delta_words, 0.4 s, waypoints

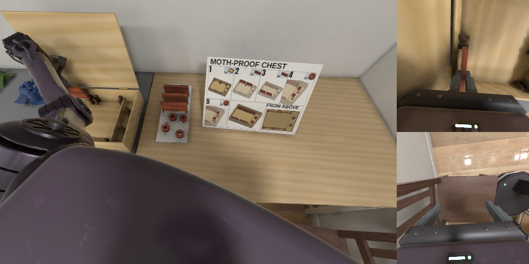R 531 655 -368, 0 100 0, -100 0 4, 110. L -585 550 530, 1 100 7, -4 7 -100, 11. Base. Head 27 61. Camera 1469, 0 87 48, 100 0 0

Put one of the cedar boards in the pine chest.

R right 1 L down 9 near 1 close 11 B500500500
